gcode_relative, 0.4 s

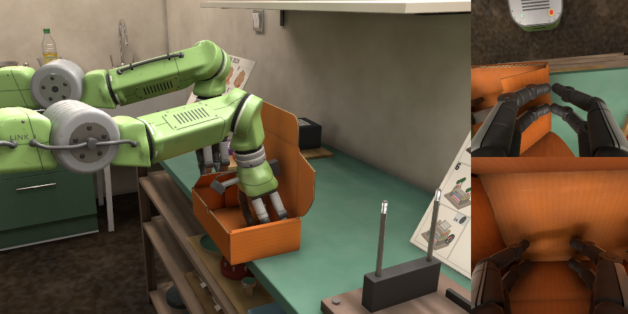R 597 -71 21, 21 0 -98, 2 100 1, 63, tips 18 -39 146, 18 40 146, -18 39 146, -18 -39 146. L 540 86 90, 0 -1 -100, 10 99 -1, 0, tips 18 11 142, 18 -5 140, -18 -5 140, -18 9 142. Base. Camera 206 -845 470, 37 87 -32, 92 -39 -1

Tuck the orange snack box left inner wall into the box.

T1 G91 G1 X0.0 Y0.0 Z0.0 A0.0 B0.0 C0.0 S47.5
T1 M100 (thumb) -0.1 -0.4 0.9
T1 M100 (index) 0.0 0.0 1.1
T2 G91 G1 X12.0 Y-9.1 Z-13.9 A0.2 B0.4 C2.7 S32.9
T2 M100 (index) 0.0 -4.1 1.7
T2 M100 (middle) 0.0 -12.9 1.7
